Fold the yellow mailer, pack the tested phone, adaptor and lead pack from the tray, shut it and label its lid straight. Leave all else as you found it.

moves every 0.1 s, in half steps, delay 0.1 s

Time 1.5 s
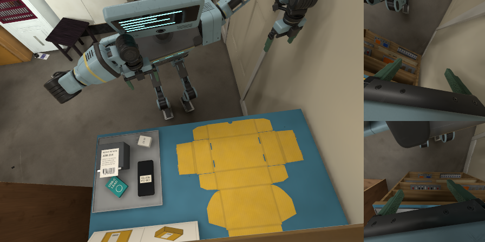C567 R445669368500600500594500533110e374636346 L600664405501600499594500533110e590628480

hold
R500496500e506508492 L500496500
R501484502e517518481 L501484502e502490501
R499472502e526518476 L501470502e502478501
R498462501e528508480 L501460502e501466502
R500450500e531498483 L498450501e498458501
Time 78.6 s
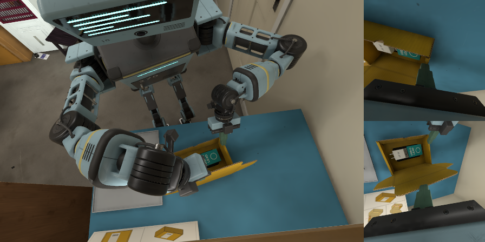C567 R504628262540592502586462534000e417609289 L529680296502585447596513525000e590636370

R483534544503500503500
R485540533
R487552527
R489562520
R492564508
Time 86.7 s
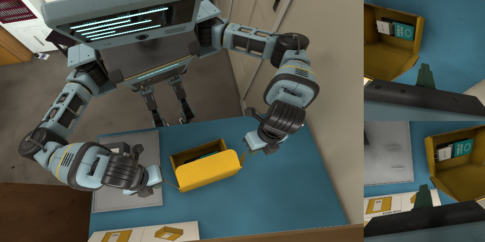C567 R468658255521597490593483533000e384624284 L551658280488597479594517528000e584624362

hold
hold
hold
hold
R516500506 L484500494
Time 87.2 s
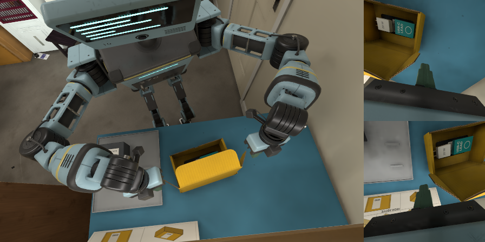C567 R468658255521597489593483533000e385623284 L551658279489597479594517528000e583624361

R531500514500498500500 L466500489
R536500519504498505500 L458500491506498498500
R537502521509500510500 L457502495513498496500
R540504518510502512500 L458504491515500496500
R541512511510502514500 L462510484515500496500
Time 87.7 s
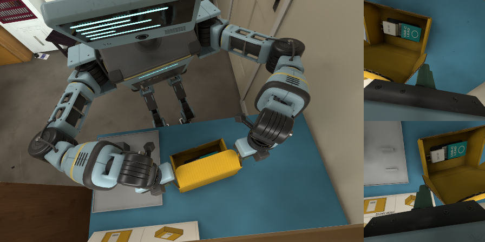C567 R477658259517598493593486533000e394622283 L542658277490598485595514530000e578623355

R531526500513500515500 L476526480517498493500
R518542491513500515500 L490540480519498493500
R506544498507500510500 L494544493513500496500
R499538511 L493538510e507510502
R497522513 L495522512
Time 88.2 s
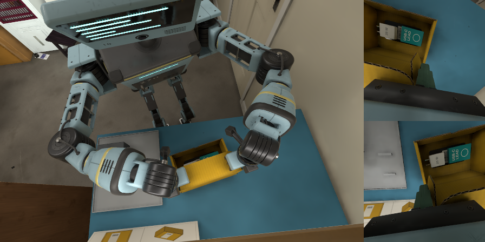C567 R482666259505600502595495531000e407624283 L537666274495600499595505532000e568624345

R500508506 L499508504
hold
hold
R496508516 L494510516
R489514534 L489514534
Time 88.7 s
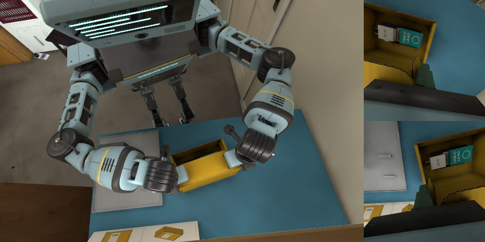C567 R481667261505600501595495531000e406625283 L537667276495600498595505532000e569624346

R486518547 L484520548
R484522548e472502497 L486524547
R490518530 L490520530
R496510509
L500508500
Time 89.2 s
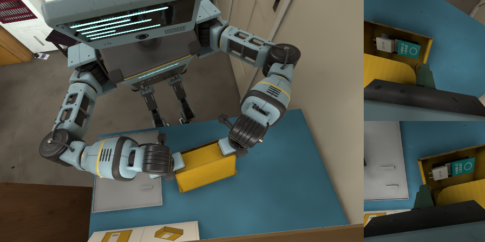C567 R478670271505600501595495531000e400625283 L533670286495600497595506532000e576627352

hold
R499506502 L501510502
R494510516 L496514516
R490514530 L490518532e512502511
R486522539 L489526541e518506518
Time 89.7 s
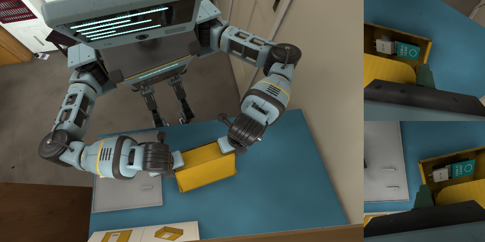C567 R477671273505600501595495531000e399626283 L532671288494600497595506532000e577627353

R487530541 L487534541e518510518
R486538539 L489542541
R488538532 L488540532
R493526519 L493530521
hold
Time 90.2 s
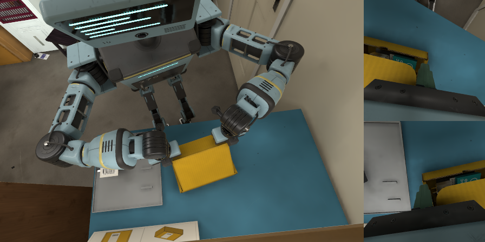C567 R474679284505600501595495532000e394628282 L529679299494600497595506532000e581630358

R499504498
hold
L506500500503504497500
L536478509503518495500
L563456518504536493515
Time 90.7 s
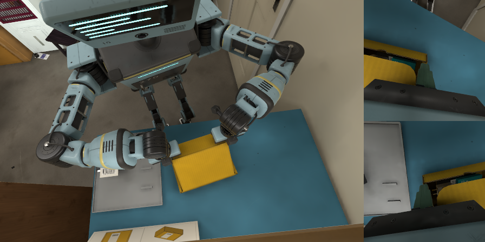C567 R474679284505600501595495532000e394629282 L530679299496600499596504528000e582630358

L553450512503554495500
L527460501504566499526
L512466490504572501500e494486493
L504472486503572503515e488488487
L503474487503570503500e488492487
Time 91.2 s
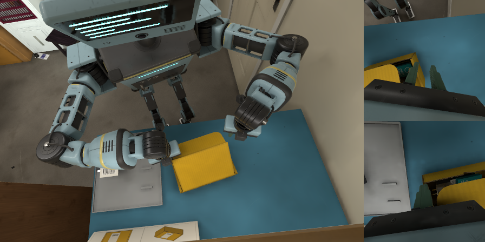C567 R474679284505600501595494532000e394629282 L540667300498600502596502472036e584626362

L501472487503570503515e488492487
Re502500499 L500472485503572503500e486478487
L500472484503572503514e485472490
L491474484503572503500e479472483
L478480479503568503503e471470477
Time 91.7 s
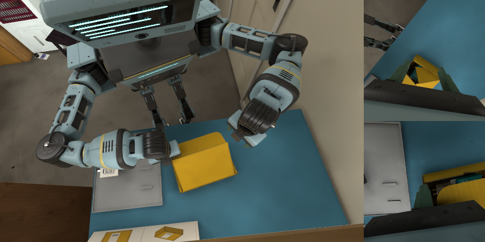C567 R474679284505600501595495532000e394629282 L540659296497600506557506418072e580622358

L444492472501546502500e459476464
L414506468500522500500e447488453
L400514468500508500500e439500446
L404516471e438500451
L443510481
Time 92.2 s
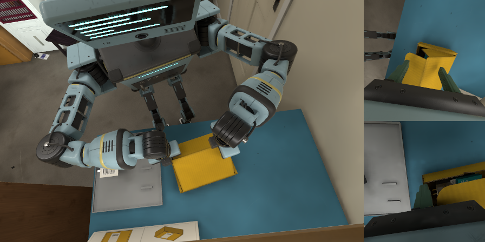C567 R474679284505600501595495532000e394629282 L520660289498600508530508405075e568617347

L481502493
hold
hold
L502518506498500501495
L501532510496502499491
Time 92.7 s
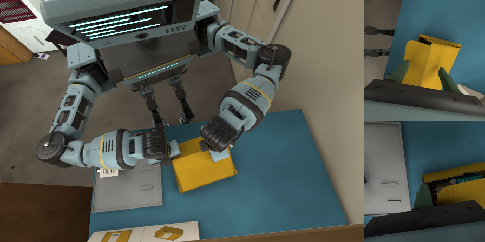C567 R474679284505600501595494532000e394629282 L515660287498600507531507405075e563617343

L501530510486502496500
R493498498 L499520504477500492485
R461482486 L502518499473500491500
R425466476501502502510 L501514496471500492479
R414466474504512505506 L501512496473500491500
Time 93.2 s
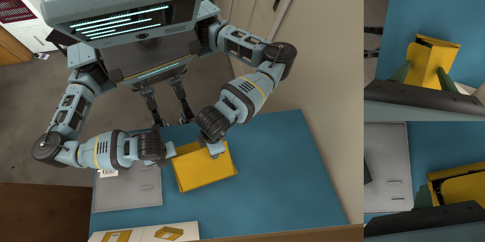C567 R468677282505600502595495531000e391629283 L515667288504599489530488405061e568619347

R421474477507522510503 L499510496473500493493
R440486479510528514500 L502510493473500493500e515494515
R453494482511530516506 L502510493475500492493
R463498486511530516500 L504508493477500492495
R467500486511532516503 L503510495477500492500
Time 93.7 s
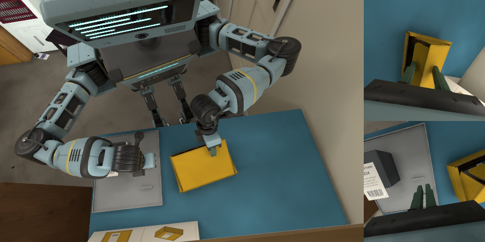C567 R450672276495599509600504509008e378627285 L515669287511593464528463411043e572618351

R469500486511532516500 L503518497473500491500
R470500488509530516503e496494501 L501528504471500492503
R470500488509530516500e495480505 L500532508477500494500
R470500488510532514503e493476506 L497530511486500496519
R470500488510532514500e497488503 L494526516504498501500
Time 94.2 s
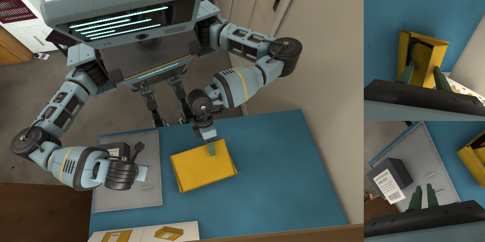C567 R442672273485597521596519480017e377625286 L515674289517582445524442422055e575621352

R470498488511532516503e501486502 L489520520520500505518
R470502490511530516500e501480504 L483530521518500505500
R470498490510530514503e500472506 L480538516
R470500490511532516500e500478506 L480540512
R471496487509532516500e505482503 L483530505
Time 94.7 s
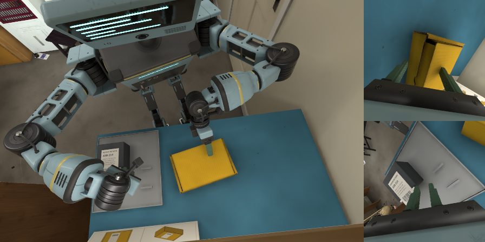C567 R433672270480591536582535456023e376620287 L511682294515586452527450418080e573624350

R470500488509530516500e501492502 L490534501502502499500
R470498488510530514505 L498530499502500499494
R472498489510532514500 L503486497503496503500
R472500489511530516503 L507450496507490509484
R472500489511530516500 L516444489506482515500
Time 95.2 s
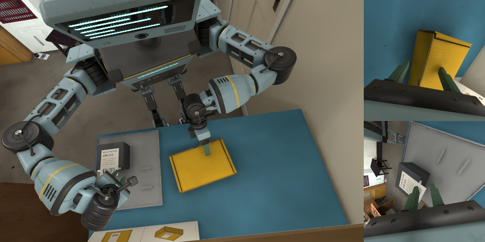C567 R425671266481584550560551438031e376618287 L510684293515587453529451418067e572626348

R472498489510532514503 L522466490508478521487e516486520
R472498489508532514500 L523478487508476523500e518496518
R474498489509530516503 L523480485508474521488
R474498489511530516500e504494501 L523480485508474521500
R474502489511530516503e507490502 L523484487508474523488
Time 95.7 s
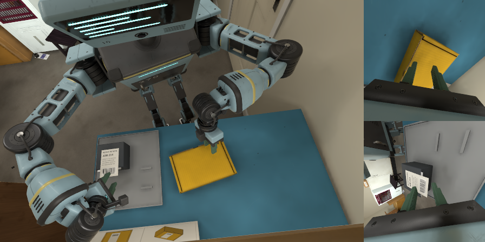C567 R418671263486577563531563429037e375619287 L516675290507592462555465424037e576623353

R473496487511532516500e511482503 L521480488508474523500
R476496488510530514500e513480503 L521480486508474521487
R486500494504516507500e507486502 L521482486508476521500
R495500497501504502500 L521480486508476521488
L521482486508474521500
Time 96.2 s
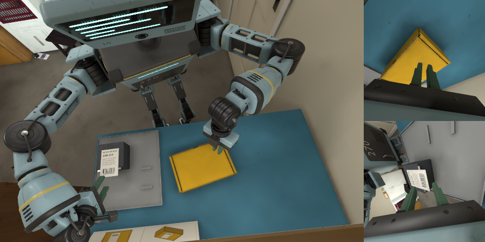C567 R412670261493571570508571430040e378616287 L522670286495595470577484438005e579625356

L519482486508476521500
L512488492506486513500
hold
hold
hold
R500526521500502500500
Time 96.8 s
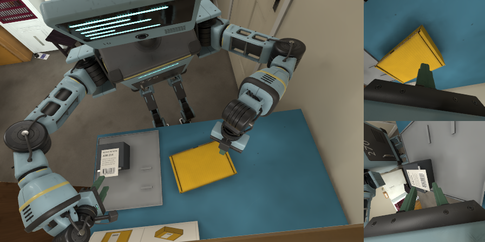C567 R412670261493571570508571430040e378616287 L526667284488596474586497449000e580626357

R499548540
R495546543
R496532537500502500497 L500500500
R498506523500502500497
R499482513500500500500
